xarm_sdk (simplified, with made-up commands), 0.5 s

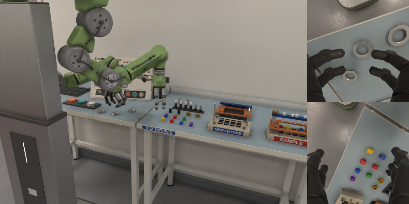R 372 -368 135, 0 0 -100, 89 46 0, 126, tips 18 -74 147, 18 74 147, -18 74 147, -18 -74 147. L 398 -89 55, 3 -6 -100, 33 94 -4, 45, tips 18 30 130, 18 -31 131, -18 -31 130, -18 30 130. Base. Camera -806 -816 612, 87 35 -36, 38 -92 1
right.set_servo_cartesian([372.3, -367.6, 134.8, 179.9, 0.1, 117.7])
right.set_gripper_position(850)
right.move_thumb(18.4, -73.8, 146.7)
right.move_index(18.4, 73.7, 146.7)
right.move_middle(-18.4, 73.7, 146.7)
right.move_ring(-18.4, -73.7, 146.7)
left.set_servo_cartesian([397.7, -89.1, 55.0, -177.5, 2.4, 160.7])
left.set_gripper_position(304)
left.move_thumb(18.3, 30.4, 130.1)
left.move_index(18.4, -30.7, 130.5)
left.move_middle(-18.4, -31.2, 130.1)
left.move_ring(-18.4, 30.5, 130.4)
base.move(0.0, 0.0, 0.0)

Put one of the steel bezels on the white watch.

right.set_servo_cartesian([372.1, -367.6, 134.8, 179.9, 0.1, 117.7])
left.set_servo_cartesian([405.4, -80.3, 31.5, -179.9, -0.4, 179.7])
left.set_gripper_position(306)
left.move_thumb(18.3, 30.5, 130.1)
left.move_index(18.4, -30.9, 130.5)
left.move_middle(-18.4, -31.3, 130.1)
left.move_ring(-18.4, 30.6, 130.4)
base.move(0.0, 0.1, 0.0)
